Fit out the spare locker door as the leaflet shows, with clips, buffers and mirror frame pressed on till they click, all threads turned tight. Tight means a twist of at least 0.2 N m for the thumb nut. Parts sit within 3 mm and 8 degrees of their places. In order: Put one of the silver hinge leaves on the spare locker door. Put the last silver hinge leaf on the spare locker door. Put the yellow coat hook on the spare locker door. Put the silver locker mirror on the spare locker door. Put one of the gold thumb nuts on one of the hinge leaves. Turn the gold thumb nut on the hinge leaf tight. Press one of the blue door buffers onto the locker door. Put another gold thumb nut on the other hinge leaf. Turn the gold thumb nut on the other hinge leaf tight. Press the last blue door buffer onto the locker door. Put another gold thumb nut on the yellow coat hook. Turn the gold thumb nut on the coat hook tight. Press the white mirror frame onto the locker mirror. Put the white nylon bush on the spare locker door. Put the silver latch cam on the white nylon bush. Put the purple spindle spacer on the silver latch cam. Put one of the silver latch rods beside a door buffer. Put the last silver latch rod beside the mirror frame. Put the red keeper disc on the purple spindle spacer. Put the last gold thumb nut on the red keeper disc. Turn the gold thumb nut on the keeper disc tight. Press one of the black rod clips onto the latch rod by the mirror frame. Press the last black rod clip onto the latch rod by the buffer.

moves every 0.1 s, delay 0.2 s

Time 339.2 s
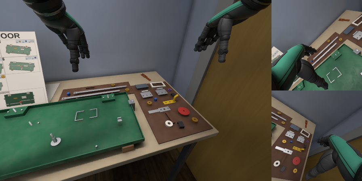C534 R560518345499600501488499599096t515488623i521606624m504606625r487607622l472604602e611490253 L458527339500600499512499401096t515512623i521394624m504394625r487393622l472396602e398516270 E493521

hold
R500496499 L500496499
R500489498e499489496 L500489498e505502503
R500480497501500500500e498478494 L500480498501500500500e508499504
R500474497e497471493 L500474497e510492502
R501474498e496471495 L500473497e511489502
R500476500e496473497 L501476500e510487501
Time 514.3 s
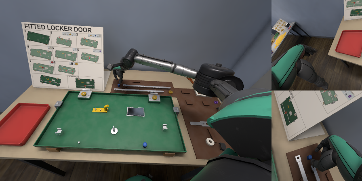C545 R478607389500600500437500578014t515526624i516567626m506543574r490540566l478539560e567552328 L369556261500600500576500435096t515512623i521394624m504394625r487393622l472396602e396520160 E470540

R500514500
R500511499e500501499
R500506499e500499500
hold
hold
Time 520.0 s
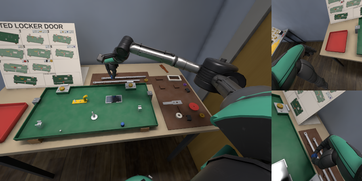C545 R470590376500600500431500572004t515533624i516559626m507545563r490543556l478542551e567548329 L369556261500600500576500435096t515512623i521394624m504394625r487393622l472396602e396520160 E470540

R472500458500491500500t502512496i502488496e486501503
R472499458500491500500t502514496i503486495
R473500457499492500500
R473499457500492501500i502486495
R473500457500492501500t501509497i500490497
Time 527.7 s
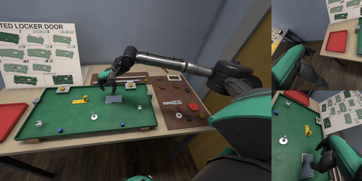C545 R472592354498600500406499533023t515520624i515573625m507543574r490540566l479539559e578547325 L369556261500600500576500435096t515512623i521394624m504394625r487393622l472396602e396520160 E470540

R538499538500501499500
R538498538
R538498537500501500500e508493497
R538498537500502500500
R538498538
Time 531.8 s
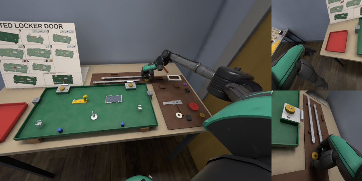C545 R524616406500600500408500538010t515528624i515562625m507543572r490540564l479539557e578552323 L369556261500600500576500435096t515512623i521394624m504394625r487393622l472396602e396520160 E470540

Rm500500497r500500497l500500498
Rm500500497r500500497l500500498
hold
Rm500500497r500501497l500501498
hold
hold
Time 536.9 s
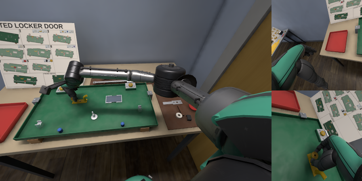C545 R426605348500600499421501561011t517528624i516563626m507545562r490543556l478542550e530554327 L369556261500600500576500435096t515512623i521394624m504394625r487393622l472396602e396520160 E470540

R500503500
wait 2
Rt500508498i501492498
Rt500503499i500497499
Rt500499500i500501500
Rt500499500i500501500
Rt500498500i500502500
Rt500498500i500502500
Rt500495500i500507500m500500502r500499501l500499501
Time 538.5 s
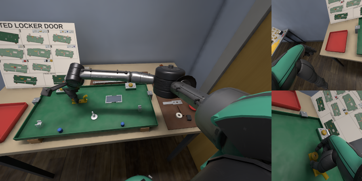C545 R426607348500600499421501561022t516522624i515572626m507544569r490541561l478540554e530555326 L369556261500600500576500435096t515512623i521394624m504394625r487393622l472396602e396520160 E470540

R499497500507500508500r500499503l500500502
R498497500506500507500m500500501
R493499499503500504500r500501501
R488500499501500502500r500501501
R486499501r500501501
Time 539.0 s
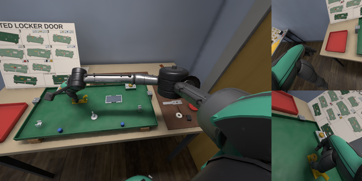C545 R424606349490599508421487560022t515521624i515573626m506543574r490539565l479539559e534556327 L369556261500600500576500435096t515512623i521394624m504394625r487393622l472396602e396520160 E470540

R487500503t502506500
R489500507t501509500
R493500511t499511500
R498500514t497511499
R503500514t495509499
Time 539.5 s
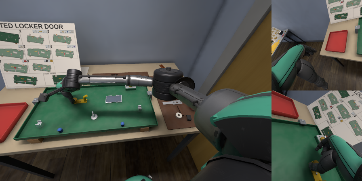C545 R418606349489599508421486560028t518515625i515573626m506543574r490540566l479539559e529556326 L369556261500600500576500435096t515512623i521394624m504394625r487393622l472396602e396520160 E470540

R508500513t493505499
R512500510t493499500
R513501504t493495500
R512501498t496493501
R510500494t498491501
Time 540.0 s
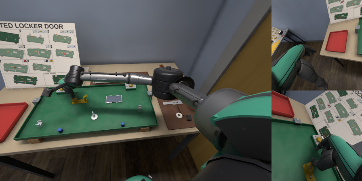C545 R420605354488599509422485560013t516530623i515573626m506543574r490540566l479539559e530556326 L369556261500600500576500435096t515512623i521394624m504394625r487393622l472396602e396520160 E470540

R507500490t500489501
R502501488t502489501
R498501487t504490501
R493500488t506493501e494498500
R490499491t508497501
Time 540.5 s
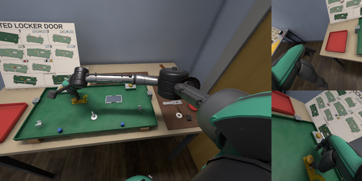C545 R424606352488599509422485560020t508523623i515573626m506543574r490540566l479539559e534557327 L369556261500600500576500435096t515512623i521394624m504394625r487393622l472396602e396520160 E470540

R488499497t507502501
R488499502t505505500
R491499506t502507500
R494499510t500508500
R498500512t498510499
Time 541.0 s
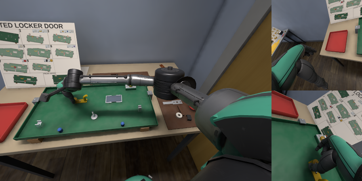C545 R419605349489599509421486560029t518513625i515573626m506543574r490540566l479539559e530556326 L369556261500600500576500435096t515512623i521394624m504394625r487393622l472396602e396520160 E470540

R503500513t495510499
R508500512t492508499
R512500511t490504499
R514501505t490498500
R513502499t492494500
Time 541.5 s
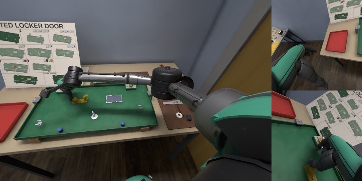C545 R418605353488599509421485560016t522527624i515573626m506543574r490540566l479539559e529556326 L369556261500600500576500435096t515512623i521394624m504394625r487393622l472396602e396520160 E470540

R511501494t494490501
R508500490t497489502
R503501488t501488502
R499501488t503489502
R498501491t506492501
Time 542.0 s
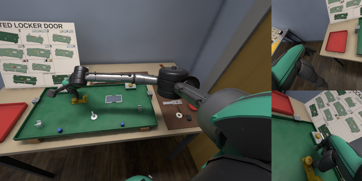C545 R424605353488599509422485560016t509527623i515573626m506543574r490540566l479539559e534556327 L369556261500600500576500435096t515512623i521394624m504394625r487393622l472396602e396520160 E470540

Rt508496501
Rt506501500
Rt504503500
R499499499t503504500
R496499497t503505500
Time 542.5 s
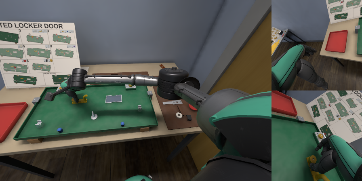C545 R423606350488599509421485560028t514515625i515573626m506543574r490540566l479539559e534557327 L369556261500600500576500435096t515512623i521394624m504394625r487393622l472396602e396520160 E470540

R491499495t503506500
R488500497t503508500
R488500502t503509499
R490499507t501510499
R494499511t499510499e493495500
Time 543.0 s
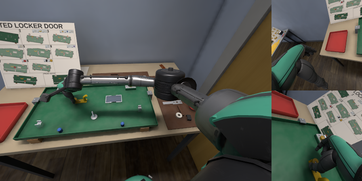C545 R420606348488599509421486560027t517516625i515573626m506543574r490540566l479539559e531557326 L369556261500600500576500435096t515512623i521394624m504394625r487393622l472396602e396520160 E470540

R498499513t497509499e497494501
R503500513t495506499
R508500511t494502499
R511500509t493499500
R513501504t494496500
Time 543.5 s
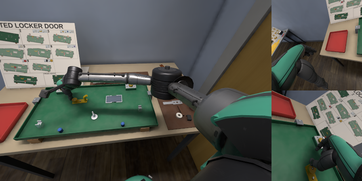C545 R418605353488599509421485560015t520528624i515573626m506543574r490540566l479539559e528555326 L369556261500600500576500435096t515512623i521394624m504394625r487393622l472396602e396520160 E470540

R513501499t495493501
R510500494t497490501
R507500490t499489502
R503501488t501488502
R499501487t504489502
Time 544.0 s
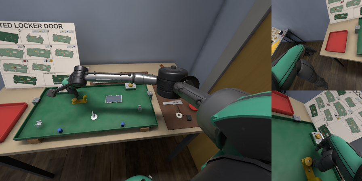C545 R423605353488599509422485560014t510528623i515573626m506543574r490540566l479539559e533556327 L369556261500600500576500435096t515512623i521394624m504394625r487393622l472396602e396520160 E470540

R494501488t506491502
R490501491t508495501
R488501496t508500500
R488500501t507504500
R490499506t503506500
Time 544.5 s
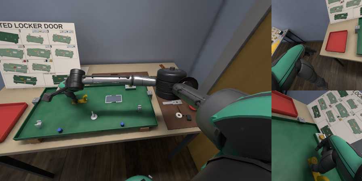C545 R421606348488599509421485560030t514513625i515573626m506543574r490540566l479539559e532557326 L369556261500600500576500435096t515512623i521394624m504394625r487393622l472396602e396520160 E470540

R494499510t501509500
R498499512t498509499
R503500513t496509499
R508500512t493508499
R512501510t491504499
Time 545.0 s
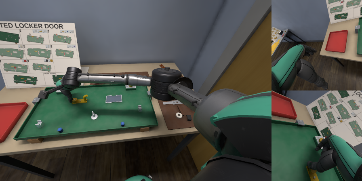C545 R417605352488599509421485560024t523519625i515573626m506543574r490540566l479539559e528556325 L369556261500600500576500435096t515512623i521394624m504394625r487393622l472396602e396520160 E470540

R514501505t489499500
R513501499t491495500
R512500494t492490501e511498503
R508500489t496489502e508498503
R503500488t500490502
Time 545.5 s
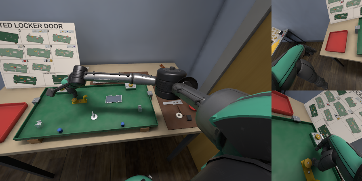C545 R422605354488599509422485560013t512530622i515573626m506543574r490540566l479539559e532556326 L369556261500600500576500435096t515512623i521394624m504394625r487393622l472396602e396520160 E470540

R498502488t503492502
R494502489t505493501
R491502491t507495501
R488502495t509499501
R488502500t510503501
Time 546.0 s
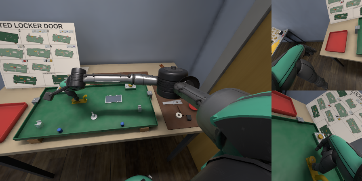C545 R422605349488599509421485560026t507516624i515573626m506543574r490540566l479539559e533556327 L369556261500600500576500435096t515512623i521394624m504394625r487393622l472396602e395520160 E470540

R489501506t508508500
R492500510t505511500
R497500512t501512499
R502500513t497512499
R503500510t494509499
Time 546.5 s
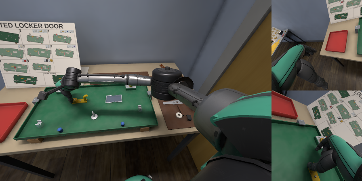C545 R418605351489599508421486560027t522516625i515573626m506543574r490540566l479539559e528556325 L369556261500600500576500435096t515512623i521394624m504394625r487393622l472396602e396520160 E470540

R503500506t492505499
Rt491501499
Rt494498500
R501500500t496496500
R502500501t498495501
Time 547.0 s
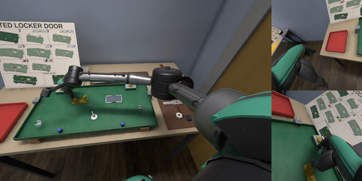C545 R418605353488599509421485560015t515528623i515573626m506543574r490540566l479539559e528556325 L369556261500600500576500435096t515512623i521394624m504394625r487393622l472396602e396520160 E470540

R505500502t498494501
R506500503t498493501
R507500503t498491501
R507500501t498489501
R508500499t498488501
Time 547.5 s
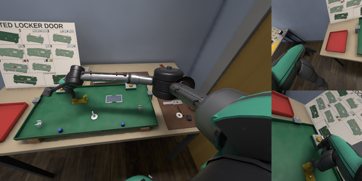C545 R420605354488599509421485560014t515528623i515573626m506543574r490540566l479539559e530556326 L369556261500600500576500435096t515512623i521394624m504394625r487393622l472396602e396520160 E470540

R507500497t499487501
R506500496t501487501
R505500494
R504501493t503489502
R503500494t504495501
